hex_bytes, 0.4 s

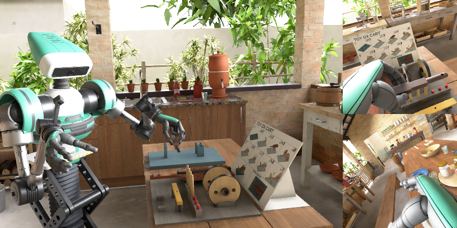R -251 252 769, 89 34 -30, -29 -8 -95, 96, tips 15 -12 123, 21 106 124, 4 106 125, -13 107 122, -28 104 102. L 5 359 1224, 17 89 -43, -98 12 -14, 17, tips 15 -30 124, 24 -62 125, 6 -62 125, -10 -42 56, -22 -42 51. Base. Camera 603, -1 19 98, 100 4 0

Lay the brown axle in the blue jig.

8008008008008008000008008008008008008008008008008008008008008008004925BA5A48058017E6F96800800800800800800800800800800800800800800800800800800
